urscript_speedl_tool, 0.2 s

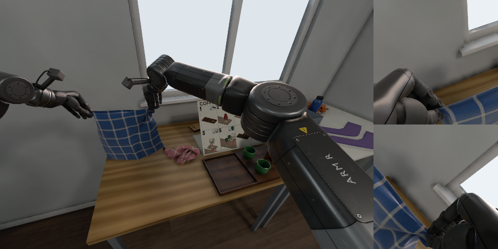R -147 273 542, -5 99 16, -52 -16 84, 0, tips 15 42 124, 19 54 127, 4 51 126, -12 43 120, -27 49 109. L -375 272 476, 37 90 24, 28 13 -95, 0, tips 13 -44 124, 22 -49 125, 3 -49 125, -12 -47 122, -28 -49 109. Base. Camera 1352, 1 55 83, 100 -1 0

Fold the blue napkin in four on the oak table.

speedl(in_tool([0.000, 0.000, 0.000, 0.00, 0.00, 0.00]), a=5) # right
rq_move(255) # right
set_thumb([0.000, 0.000, 0.000]) # right
set_index([0.000, 0.000, 0.000]) # right
set_middle([0.000, 0.000, 0.000]) # right
set_ring([0.000, 0.000, 0.000]) # right
set_little([0.000, 0.000, 0.000]) # right
speedl(in_tool([0.000, 0.000, 0.000, 0.00, 0.00, 0.00]), a=5) # left
rq_move(255) # left
set_thumb([0.000, 0.000, 0.000]) # left
set_index([0.000, 0.000, 0.000]) # left
set_middle([0.000, 0.000, 0.000]) # left
set_ring([0.000, 0.000, 0.000]) # left
set_little([0.000, 0.000, 0.000]) # left
set_base([0.000, 0.000, 0.00])
